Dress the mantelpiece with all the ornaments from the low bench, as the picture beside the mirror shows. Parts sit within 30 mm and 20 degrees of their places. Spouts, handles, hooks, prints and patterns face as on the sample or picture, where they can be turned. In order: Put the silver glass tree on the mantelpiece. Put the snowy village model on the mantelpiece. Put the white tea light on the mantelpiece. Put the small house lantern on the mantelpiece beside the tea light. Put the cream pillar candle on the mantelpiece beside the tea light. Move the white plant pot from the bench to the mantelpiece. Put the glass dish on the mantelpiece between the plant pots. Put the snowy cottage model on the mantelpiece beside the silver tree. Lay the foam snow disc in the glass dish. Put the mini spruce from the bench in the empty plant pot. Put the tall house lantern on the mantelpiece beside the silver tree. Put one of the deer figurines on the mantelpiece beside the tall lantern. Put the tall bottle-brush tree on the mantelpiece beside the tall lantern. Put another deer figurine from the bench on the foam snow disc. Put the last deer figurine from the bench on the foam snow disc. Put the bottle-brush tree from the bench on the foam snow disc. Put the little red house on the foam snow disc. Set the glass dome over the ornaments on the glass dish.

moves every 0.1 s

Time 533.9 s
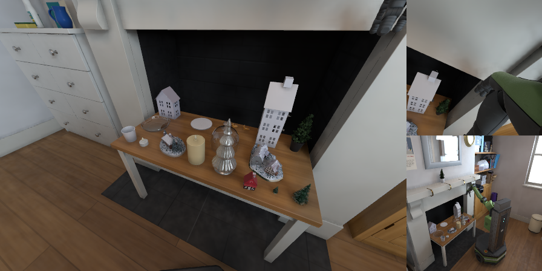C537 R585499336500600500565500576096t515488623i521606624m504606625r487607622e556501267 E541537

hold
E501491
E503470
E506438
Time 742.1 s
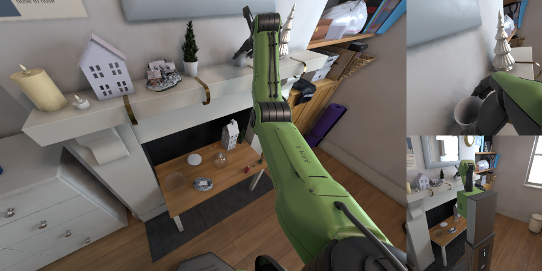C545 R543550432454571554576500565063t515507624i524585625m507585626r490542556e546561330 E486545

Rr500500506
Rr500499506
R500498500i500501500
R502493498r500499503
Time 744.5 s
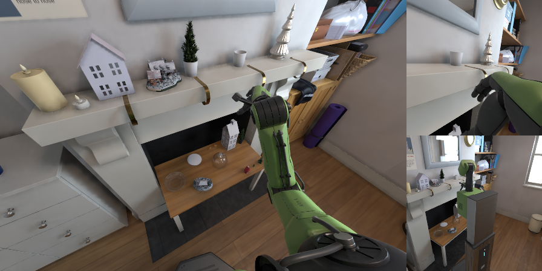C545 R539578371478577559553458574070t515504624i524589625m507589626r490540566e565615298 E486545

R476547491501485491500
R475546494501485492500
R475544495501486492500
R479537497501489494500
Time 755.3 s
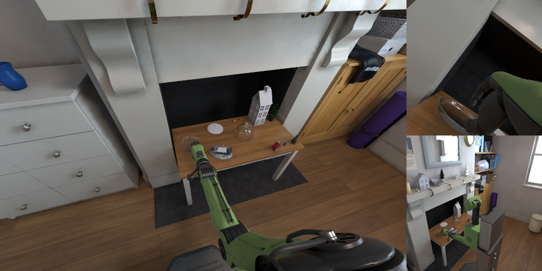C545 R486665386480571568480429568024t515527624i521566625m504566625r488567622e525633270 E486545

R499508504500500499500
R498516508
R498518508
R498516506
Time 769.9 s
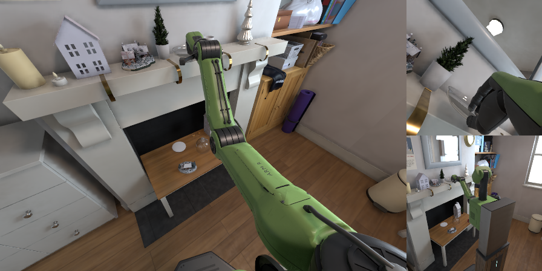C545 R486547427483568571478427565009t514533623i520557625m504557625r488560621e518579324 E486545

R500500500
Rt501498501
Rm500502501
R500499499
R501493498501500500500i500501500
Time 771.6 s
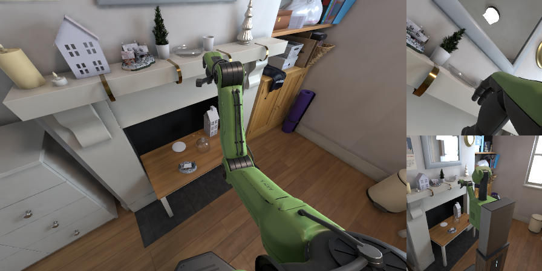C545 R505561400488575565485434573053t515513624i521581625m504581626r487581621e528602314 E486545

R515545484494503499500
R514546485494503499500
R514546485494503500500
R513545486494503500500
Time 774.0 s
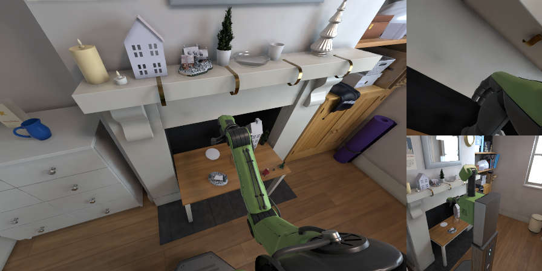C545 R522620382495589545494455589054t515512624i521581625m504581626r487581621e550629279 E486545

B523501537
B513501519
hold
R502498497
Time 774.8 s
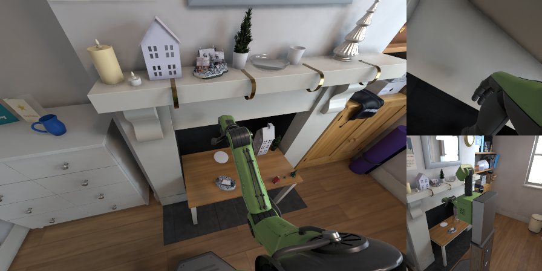C545 R523619382495589545494455589054t515512624i521581625m504581626r487581621e549629282 E486545

hold
B500500500
R500504500e500504500
R500510500e500510500
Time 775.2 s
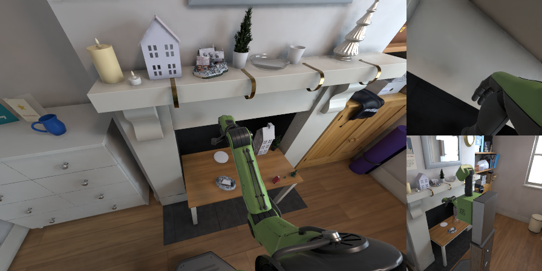C545 R523620382495589545494455589054t515512624i521581625m504581626r487581621e549629282 E486545

R500516500e500517500
R500522500e500521499
R500527500e500523497
R499525500e500522498
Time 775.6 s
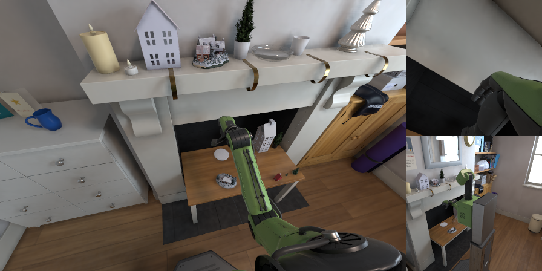C545 R523621382495589545494455589054t515512624i521581625m504581626r487581621e549629281 E486545

R499522500e500521500
R500520500e500520501
R500521500e500521500
R500520500e500521501
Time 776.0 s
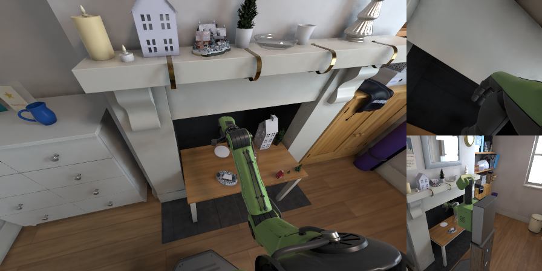C545 R523621382495589545494455589054t515512624i521581625m504581626r487581621e549629281 E486545

R499521500e500521500
R499521500e500521500
R500521500e500521500
R500519500e500521501
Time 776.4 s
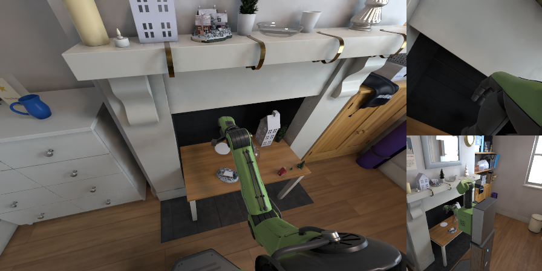C545 R523621382495589545494455589054t515512624i521581625m504581626r487581621e549629281 E486545

R500515500e499520503
R500509500e499513503
hold
hold
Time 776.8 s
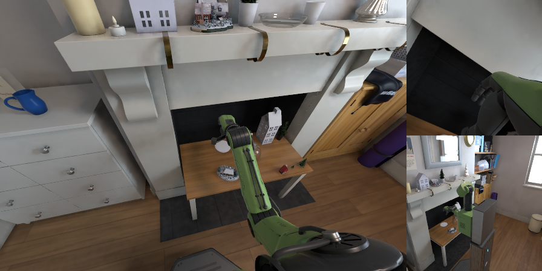C545 R523619382495589545494455589054t515512624i521581625m504581626r487581621e549629282 E486545

hold
hold
hold
R502511498497501500500
R505523496494502500500
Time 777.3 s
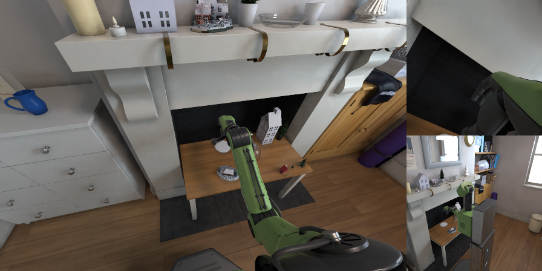C545 R523621381495590544494456590054t515512624i521581625m504581626r487582621e549630282 E486545

R509534495492502499500
R511541494491503499500
R511545493490503499500
R512546493489503499500
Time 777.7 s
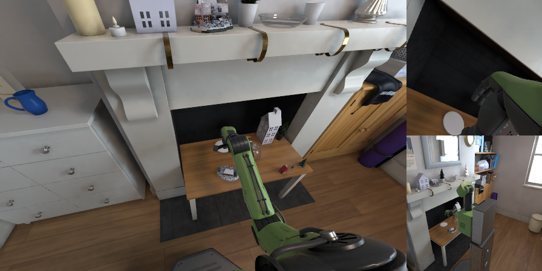C545 R527638378498595531498469595054t515512624i521581625m504581626r487582621e552631277 E486545

R512547493489504499500
R512546492490504499500
R512546492490504499500
R512546492490504499500
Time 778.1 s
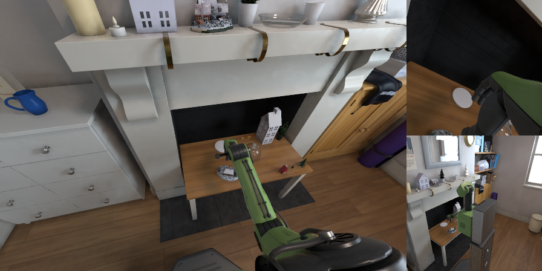C545 R533659374500599515503485599054t515512624i521581625m504581626r487582621e553632274 E486545

R511546493490503499500
R510544493492503499500
R508536495494503500500
R506527496495502500500
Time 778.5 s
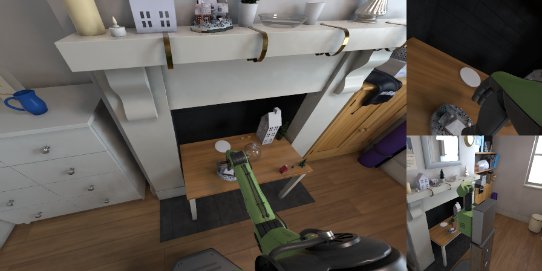C545 R537678371501600502508497600054t515512624i521581625m504581626r487582621e553632274 E486545

R503514498
hold
R500500500
hold
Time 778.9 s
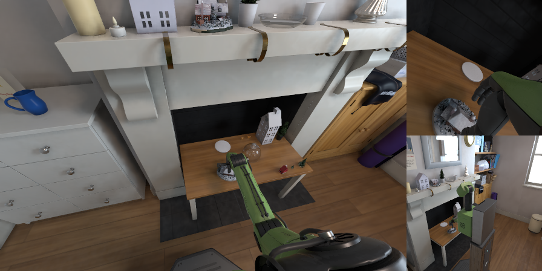C545 R538682370502600500508500600054t515512624i521581625m504581626r487582621e553632274 E486545

R500501500500501501500
R499509500499504503500
R499519500498506505500
R499524500499505504500
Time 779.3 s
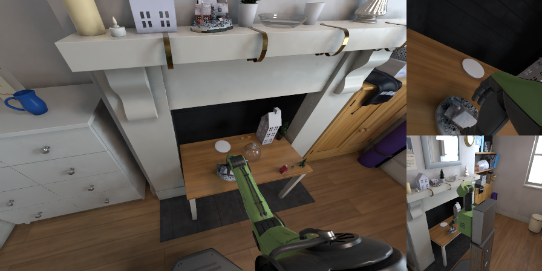C545 R537687370497600499514502599054t515512624i521581625m504581626r487582621e552632275 E486545

R500526500500502503500
R500522499
R500515499
R500511500
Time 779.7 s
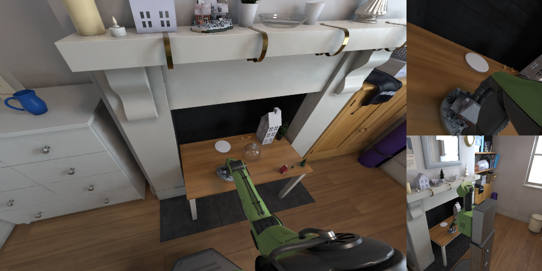C545 R537696370495600499515502599054t515512624i521581625m504581626r487582621e551632275 E486545

R500509500
R500505500500500500500
hold
hold
Rt500505500i500496500m500495500r500496500
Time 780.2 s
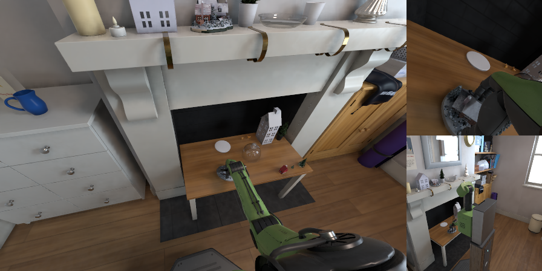C545 R537698370495600499515502599054t515513624i521581625m504581626r487581621e550632276 E486545

Ri500495500r500495500
Rt500505500i500495500m500494500r500495500
Rt500504500i500495500m500494500r500495500
Rt500504500i500496500m500494500r500495500
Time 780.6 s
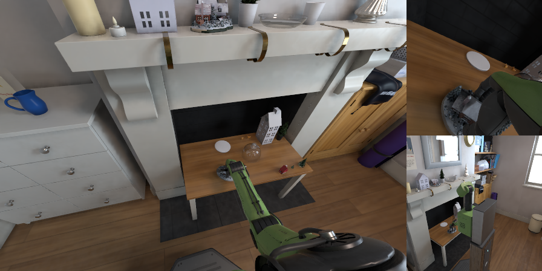C545 R537698370495600499515502599041t515519624i521575625m504574626r487575621e550632276 E486545

Rt500504500i500501500m500499499r500495500
R500500500t500504500r500496500
Rt500504500m500501500r500496500
Rt500504500r500501500
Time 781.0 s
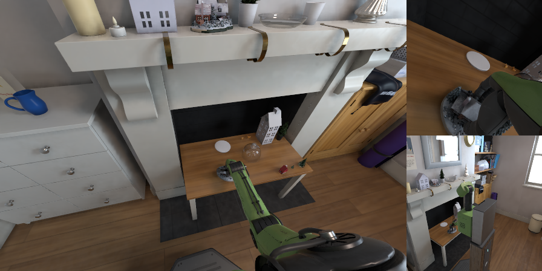C545 R537698370495600499515502599038t515522625i521576625m504574625r487571622e550632276 E486545

Rt500506499i500497500m500499500r500499500
Rt501520494i500489498m501494498r500497499
Rt503532488i500482496m501491497r500495499
Rt503534487i500482496m500490497r501494499
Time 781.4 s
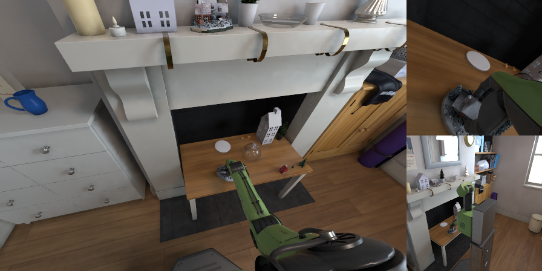C545 R537698370495600499515502599032t516526624i521573625m504573625r487571621e550632276 E486545

Ri500480495m500489497
Rt502533487
hold
Ri499481495
R500499500
R500496500
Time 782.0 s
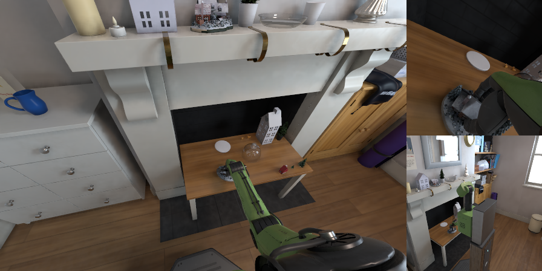C545 R537698370495600499515502599031t516526624i521573625m504572625r488571622e550632276 E486545

R500493500
R500490500500501500500
R500487500
R500484500
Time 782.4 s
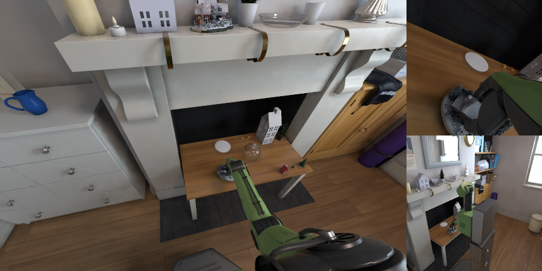C545 R537695370495600498516503599031t516526624i521573625m504572625r488571622e551632275 E486545

R500483500500501500500
R500489500
hold
hold
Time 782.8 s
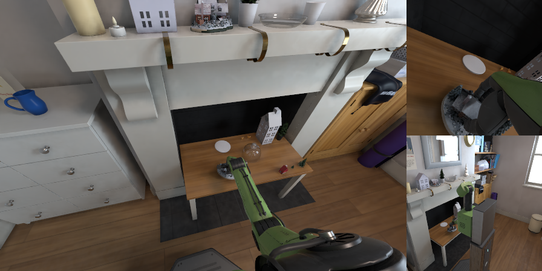C545 R537691370495600498517503599031t516526624i521573625m504572625r488571622e551632275 E486545

hold
hold
B504500504
B516500516
B532501532
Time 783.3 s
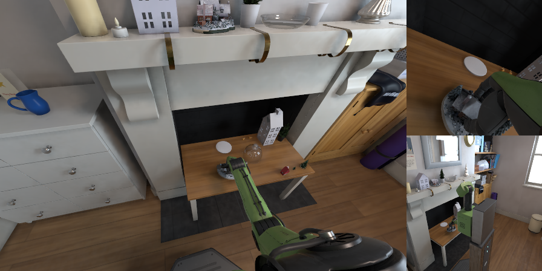C544 R537690371495600499517502599031t516526624i521573625m504572625r488571622e551632276 E486545

R498500503 B544502544
B549502548
Rt500533487r500494498 B546502544
B536501535
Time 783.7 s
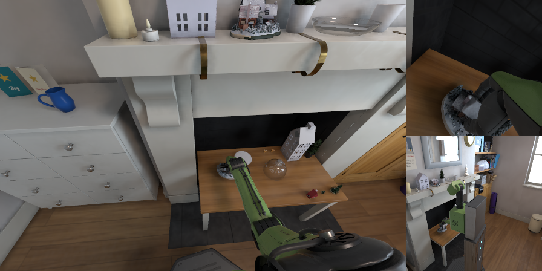C545 R537691370495600498517503599031t516526624i521573625m504572625r488571622e551632274 E486545

B520500519
hold
R502496497
hold
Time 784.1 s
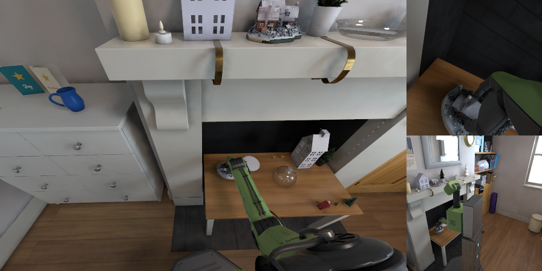C545 R537691370495600498517503599031t516526624i520573625m504572625r487571621e551632275 E486545

hold
hold
hold
hold
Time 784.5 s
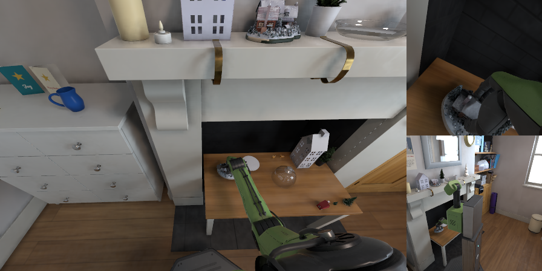C545 R537691370495600498517503599031t516526624i520573625m504572625r487571621e551632275 E486545

R504497498499504501500
R508496497497509503500
R512494495496513504500
R514491494496515504500
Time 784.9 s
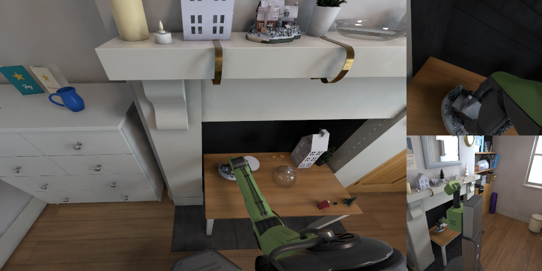C545 R540690368490599495528507596031t516526624i520573625m504572625r487571621e553632275 E486545

R516491493496516504500
R515492493496517504500
R515493493496517504500
R515493493496517503500
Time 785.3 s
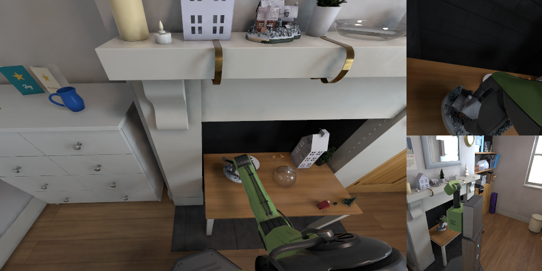C545 R546687365482598493551515585031t516526624i520573625m504572625r487571621e557631275 E486545

R514494492496518503500
R514495492496518503500
R513496492496517502500
R513496492496517502500
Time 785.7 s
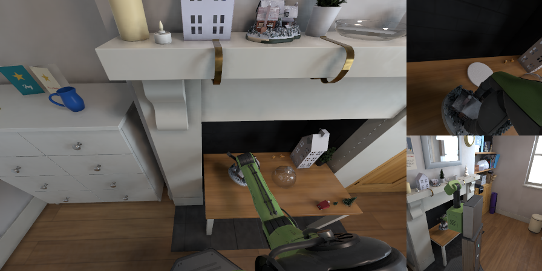C545 R552686362476597492571523567031t516526624i520573625m504572625r487571621e560630275 E486545

R512497492497518502500
R512497492497518501500
R512498491496518501500
R512498492496518500500
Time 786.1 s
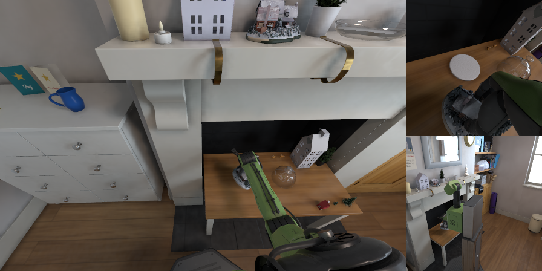C545 R557685358472596495586528544031t516526624i520573625m504572625r487571621e562630276 E486545

R511499492496518500500
R510499492497517500500
R510499491497517499500
R510498490496518499500
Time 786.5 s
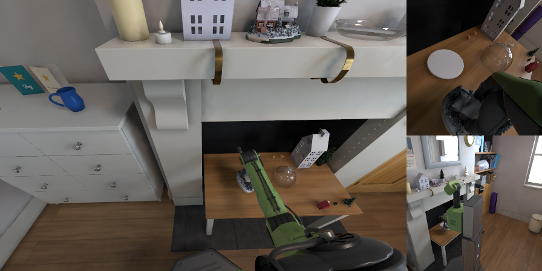C545 R561685355471596498594529518031t516526624i520573625m504572625r487571621e563629277 E486545

R509498491496518499500
R508498491497518498500
R508498491497518498500
R508499491497518497500
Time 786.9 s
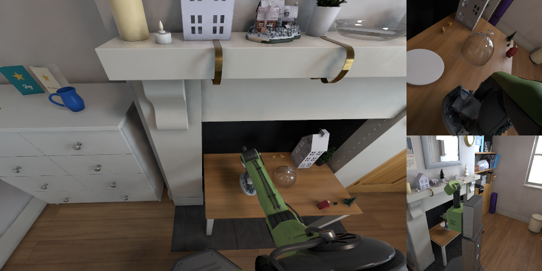C545 R565685351473596501596527490031t516526624i520573625m504572625r487571621e563628279 E486545

R508500492497518497500
R507501492497517497500
R506502492496517497500
R506503493496518496500
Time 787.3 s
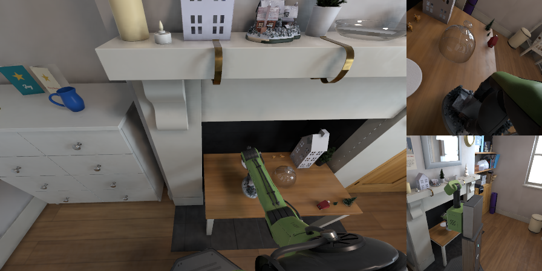C545 R568687348478597503590522463031t516526624i520573625m504572625r487571621e562627282 E486545

R506503493497518496500
R505502492497517495500
R504501491497517495500
R503498491496517495500
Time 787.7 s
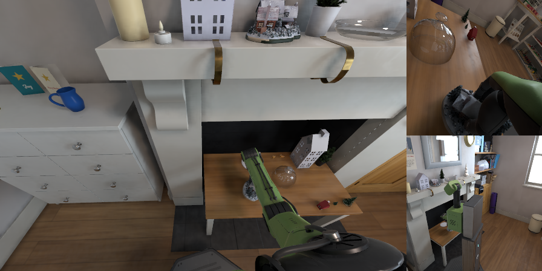C545 R571688344485599504578514439031t516526624i520573625m504572625r487571621e561626285 E486545

R502494491496517494500t499533487i500481495
R502492491497516493500
R502496494498516493500
R502501497499516493500
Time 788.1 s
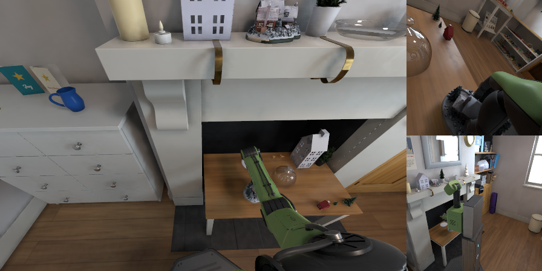C545 R572687341496600502561504421031t515526624i521573625m504572625r487571621e559624288 E486545

R501510496497513495500
R501516494496510497500
R500517495497507499500
R500514498499504500500
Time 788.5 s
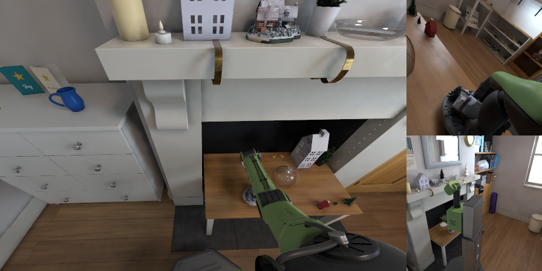C545 R573694339501600498547498412031t514526624i521573625m504572625r487571621e556621294 E486545

R500510500500502500500
R500506500
R500503501500501500500
R500502500
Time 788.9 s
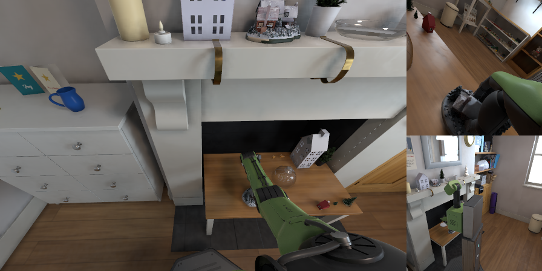C545 R573697339501600498545498411031t514526624i521573625m504572625r487571621e555620296 E486545

Rt502533487
hold
hold
R500500500500500500500t501525492i500486497m500492498r501495499
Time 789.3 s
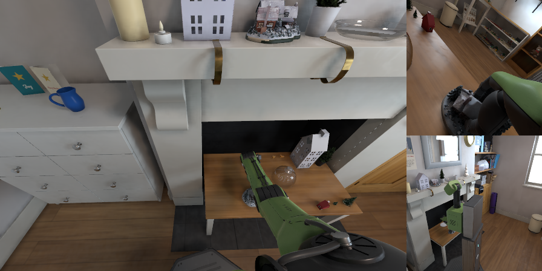C545 R573698339501600499545498411031t515526624i521573625m504572625r487571621e555620296 E486545

Rt500509498i500495499m500497499r500498500
R500500500t500499500i500501500m500501500r500501500
Rt500498500i500502500m500502500r500502500
Rt500497500i500503500m500503500r500503500
